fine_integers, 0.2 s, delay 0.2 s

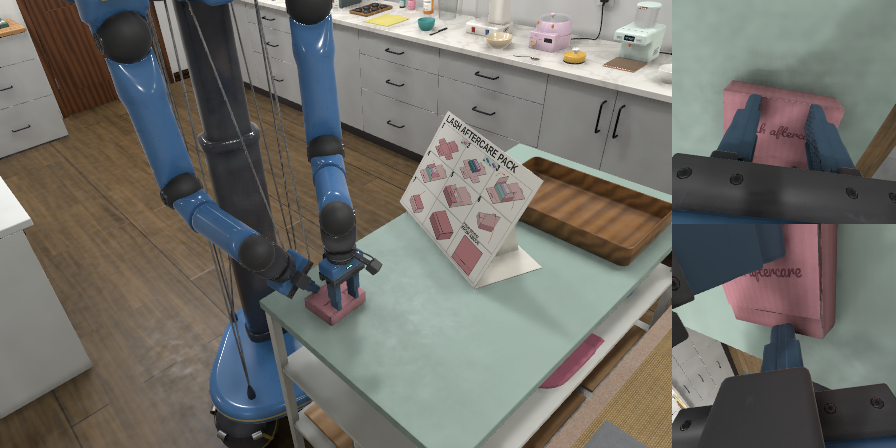R 421 13 44, -18 55 -82, 28 -77 -58, 0. L 493 63 44, 0 0 -100, 30 -95 0, 44. Base. Camera 1329 -286 897, -75 31 -58, 43 90 -8
42082,1279,4385,-24921,-4360,1200,0,49302,6297,4405,31037,4808,6,4367,0,0,0

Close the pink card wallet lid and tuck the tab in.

41971,1261,3766,-24998,-4335,1320,25,49296,6287,4862,31027,4803,-9,4374,-1,-1,-1
